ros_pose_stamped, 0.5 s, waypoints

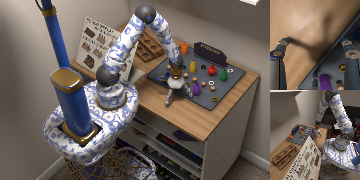R 370 -179 19, 2 0 -100, 100 0 2, 142, tips 0 -82 146, 71 41 147, -71 41 147. Base. Camera -718 -935 1409, 50 49 -71, 65 -76 -7
pose: {position: {x: 0.3700, y: -0.1785, z: 0.0189}, orientation: {x: 0.706, y: 0.708, z: 0.005, w: 0.007}}
gripper: {position: 0.1421}
thumb: {thumb_x: 0.0000, thumb_y: -0.0824, thumb_z: 0.1464}
index: {index_x: 0.0709, index_y: 0.0412, index_z: 0.1467}
middle: {middle_x: -0.0712, middle_y: 0.0412, middle_z: 0.1467}
base: {forward: 0.0000, left: 0.0000, turn_left: 0.000}

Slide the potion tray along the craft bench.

pose: {position: {x: 0.3437, y: -0.1793, z: 0.0189}, orientation: {x: 0.706, y: 0.708, z: 0.004, w: 0.006}}
thumb: {thumb_x: 0.0000, thumb_y: -0.0815, thumb_z: 0.1464}
index: {index_x: 0.0711, index_y: 0.0394, index_z: 0.1470}
middle: {middle_x: -0.0709, middle_y: 0.0408, middle_z: 0.1468}
base: {forward: 0.0000, left: -0.0001, turn_left: 0.000}
